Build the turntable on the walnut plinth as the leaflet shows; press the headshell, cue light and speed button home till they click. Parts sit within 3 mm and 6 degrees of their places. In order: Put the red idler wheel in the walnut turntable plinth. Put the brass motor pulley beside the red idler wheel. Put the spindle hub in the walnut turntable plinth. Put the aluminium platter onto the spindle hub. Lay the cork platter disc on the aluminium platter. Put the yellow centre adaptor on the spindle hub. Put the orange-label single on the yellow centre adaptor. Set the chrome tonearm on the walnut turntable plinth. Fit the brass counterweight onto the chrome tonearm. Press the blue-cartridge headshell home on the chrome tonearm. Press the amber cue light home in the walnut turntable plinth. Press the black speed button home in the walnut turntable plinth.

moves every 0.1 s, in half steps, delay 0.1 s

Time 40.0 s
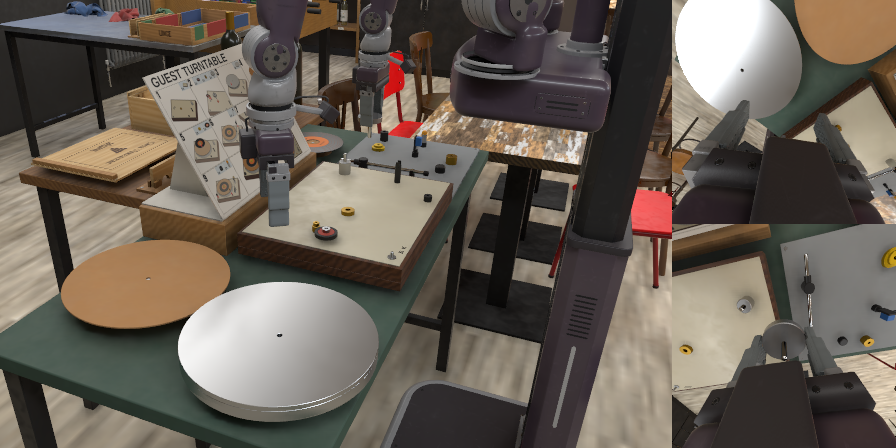C527 R523610597500600501538499592057e550489591 L479601459499600500478499597094e506480468

R480502393
R481506395
R481512395
R483516394
R481518397
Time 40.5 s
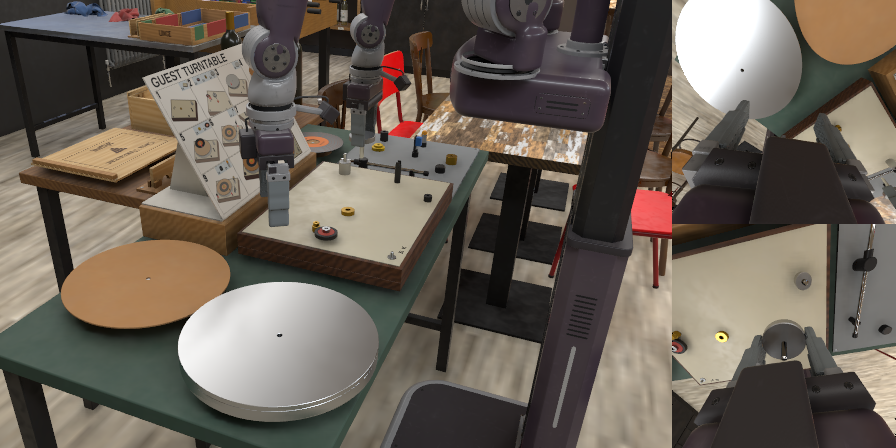C527 R518613568500600501538499592057e546491572 L479601459499600500478499597094e506480468

R481520397
R482522399
R481520403
R485516415
R487514431
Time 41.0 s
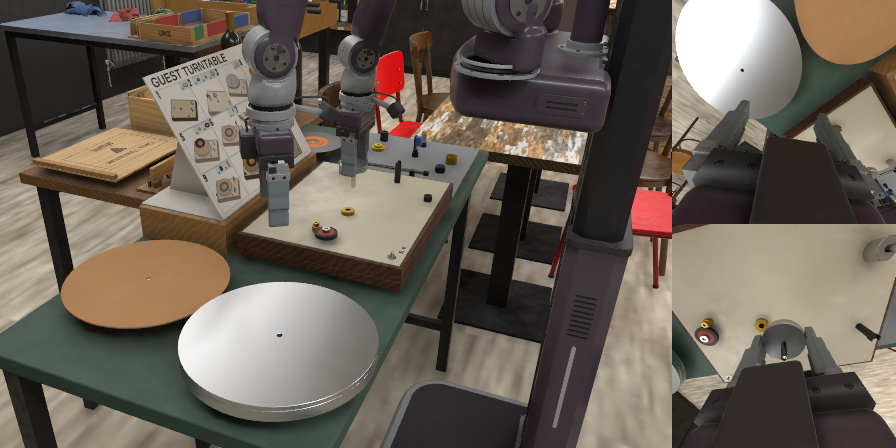C527 R513619541500600501538499592057e543499554 L479601459499600500478499597094e506480468

R492514454
R498514471497498503500
R498506486
R501500498498500501500
hold
